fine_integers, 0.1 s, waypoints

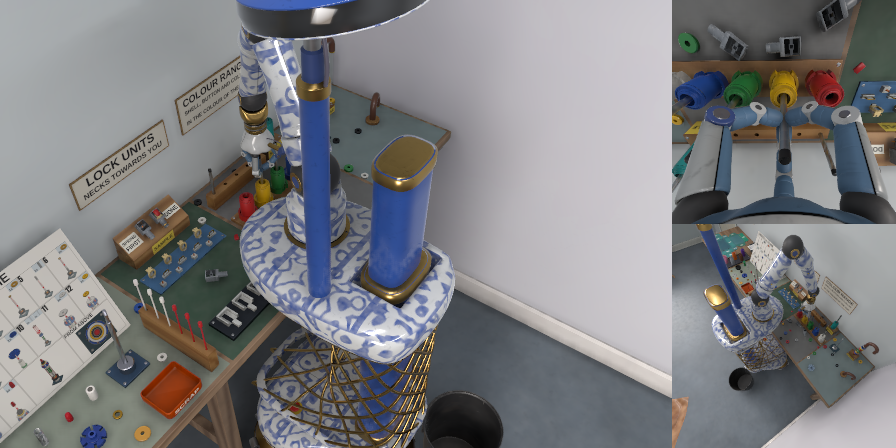R 368 -143 132, 0 0 -100, 50 87 0, 4, tips 0 -10 131, 9 5 132, -8 5 132. Base. Camera -625 876 1376, 40 -56 -72, -81 -58 0
36758,-14297,13185,-8127,-30322,-37,399,0,-1039,13110,923,498,13160,-780,468,13173,0,0,0

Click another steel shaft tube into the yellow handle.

36757,-14294,12566,-8131,-30329,-32,169,0,329,12027,-977,-614,11467,1122,-644,11382,0,-2,0
